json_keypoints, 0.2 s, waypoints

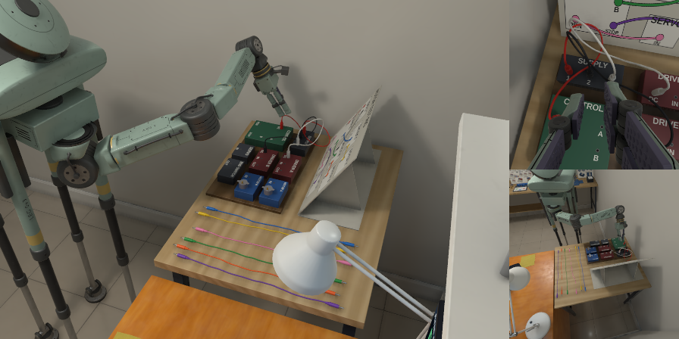R 521 642 171, 46 19 -87, 39 -92 0, 21. Base. Camera 1243 -664 1059, -43 66 -61, 84 54 0
{"arm": {"points": [466.0, 619.0, 274.9, 513.2, 660.9, 170.8, 529.2, 623.4, 170.9]}, "base": [0.0, 0.0, 0.000]}

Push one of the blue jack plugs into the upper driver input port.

{"arm": {"points": [467.4, 588.2, 325.8, 495.7, 622.0, 212.3, 510.9, 584.2, 212.2]}, "base": [-0.1, -0.1, 0.000]}
